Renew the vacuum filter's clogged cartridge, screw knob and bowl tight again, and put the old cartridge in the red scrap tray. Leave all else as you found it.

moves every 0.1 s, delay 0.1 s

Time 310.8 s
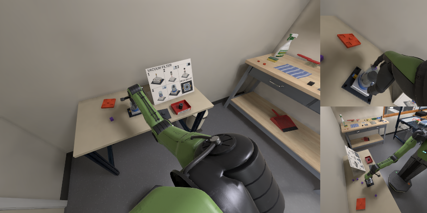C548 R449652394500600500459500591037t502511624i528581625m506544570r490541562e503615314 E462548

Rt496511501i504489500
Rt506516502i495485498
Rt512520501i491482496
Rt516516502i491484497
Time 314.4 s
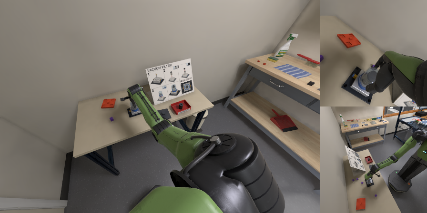C548 R449652394500600500458500591039t515510625i515582625m506544570r490541562e503615314 E462548

Rt482504500i517496500
Rt480508499i519492500
Rt487510499i513491500
Rt498513500i502489499
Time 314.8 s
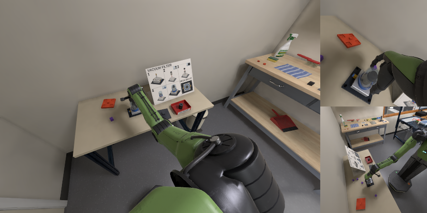C548 R449652394500600500459500591032t494514624i535577625m506544570r490541562e503615314 E462548

Rt508517501i493484498
Rt512520501i490482496
Rt515515502i490484497
Rt515513501
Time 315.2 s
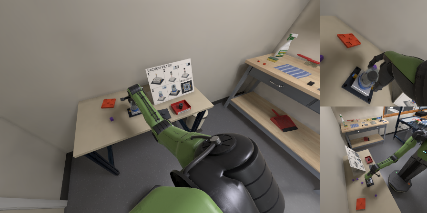C548 R449651394500600500459500591023t494521625i536572625m506544570r490541562e503615314 E462548

Rt516514500i490484496
Rt515515498i490484495
Rt515514497i489484495
Rt515515497i490484496
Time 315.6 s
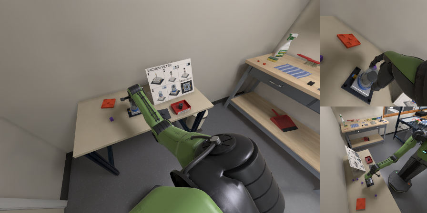C548 R449652394499600500459500591027t503518625i529575625m506544570r490541562e503615314 E462548

Rt515517497i491483497
Rt513519497i493483497
Ri495482496
Rt501498499i496501500
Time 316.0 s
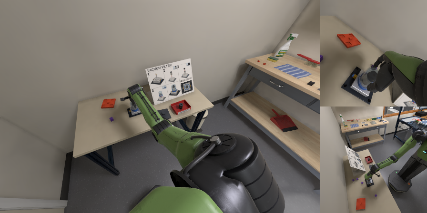C548 R449652394500600500458500591032t515514625i517578625m506544570r490541562e503615314 E462548

Rt499495499i499504500
Rt498495499i501505500
Rt492497500i507503500
Rt485502500i515498500
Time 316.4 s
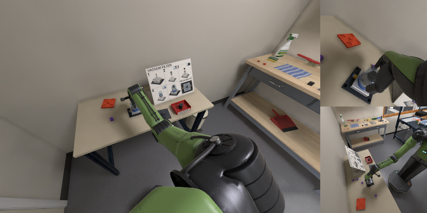C548 R449652394500600500459500591039t514509624i515583625m506544570r490541562e503615314 E462548

Rt480507500i520493500
Rt483509499i516492500
Rt493511500i506490500
Rt505516501i496486498
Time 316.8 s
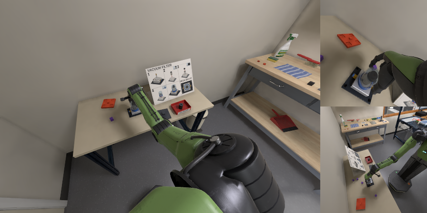C548 R449652394500600500459500591030t492516624i537576625m506544570r490541562e503615314 E462548

Rt512520501i491482496
Rt516516502i491484496
Ri491484496
Rt516513500i490484496
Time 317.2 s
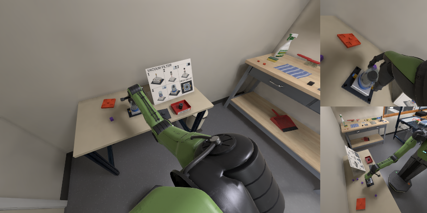C548 R449652394500600500459500591024t496520625i535573625m506544570r490541562e503615314 E462548

Rt515514499i489484496
Rt515514498i488484496
Rt515515497i489484495
Rt515517497i491483496
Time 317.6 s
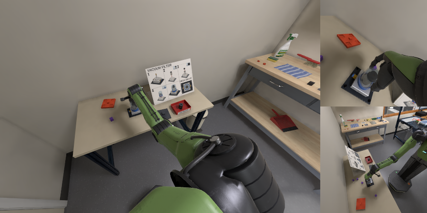C548 R449652394500600500459500591029t503516625i526576626m506544570r490541562e503615314 E462548

Rt514519496i493483496
Rt512520496i495482496
Rt504499500i496501500
Rt501496500i498504500
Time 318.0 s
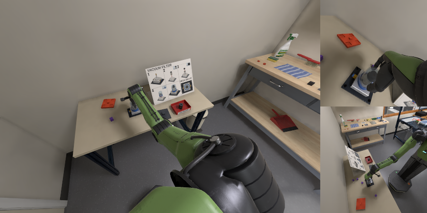C548 R449652394500600500458500591033t515514625i515578625m506544570r490541562e503615314 E462548

Rt500495499i500505500
Rt496497500i504503500
Rt488500500i512500500
Rt480505500i518495500
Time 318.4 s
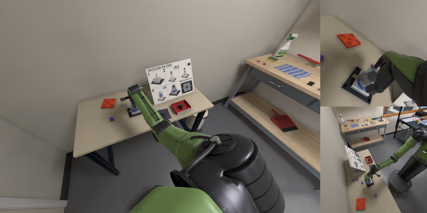C548 R449652394500600500459500591040t513509625i517583625m506544570r490541562e503615314 E462548

Rt481508499i519492500
Rt489510499i510491500
Rt501514500i500487499
Rt509518501i492483497
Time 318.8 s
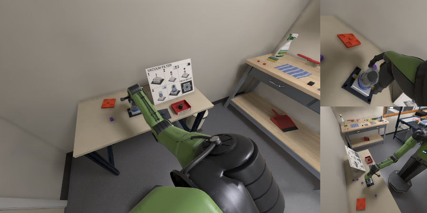C548 R449652394500600500459500591027t492517624i537574625m506544570r490541562e503615314 E462548

Rt512520501i490482496
Rt515514502i491484497
Rt515513501i490485497
Rt516514500i490485496
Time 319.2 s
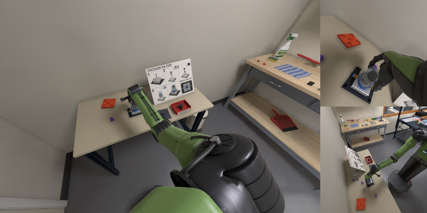C548 R449651394500600500459500591024t496520625i535573626m506544570r490541562e503615314 E462548

Rt515514498i489484495
Rt515515497i489484495
Rt515516497i489484496
Rt514518496i491483496
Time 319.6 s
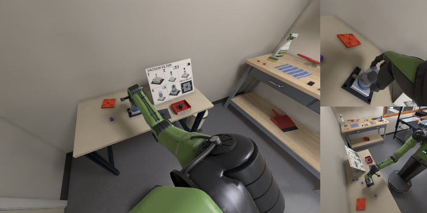C548 R449652394500600500458500591030t505516625i525576625m506544570r490541562e503615314 E462548

Rt513519496i493482496
Rt512520497i496482497
Rt505515498i498487498
Rt504503500i499498500
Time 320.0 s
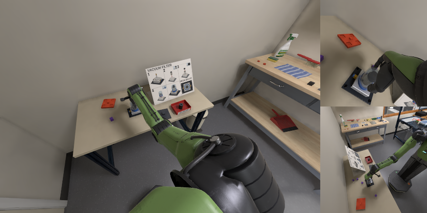C548 R449652394500600500458500591033t511514625i516578625m506544570r490541562e503615314 E462548

Rt504495500i499505500
hold
hold
hold
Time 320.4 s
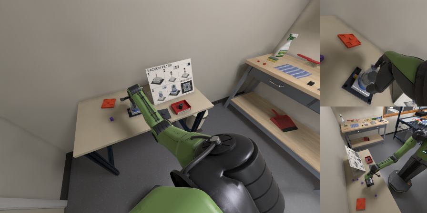C548 R449652394500600500458500591039t515510625i515582625m506544570r490541562e503615314 E462548

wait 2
Ri500501500m500500502r500500501
Rm500499504r500499504
Rt500501500i500501500m500499504
Rt500505500i500495500r500500503
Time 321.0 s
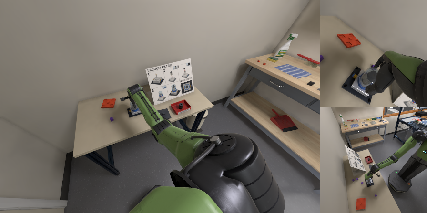C548 R449652394500600500459500591040t515509625i515583625m506544573r490540564e503615314 E462548

hold
Rt500504500i500495500
Rt500501500i500498500
Rt500507499i501492499m500500498r500500499
Rt501514498i502485498m500500497r500500497
Rt501517498i502482498m500500497
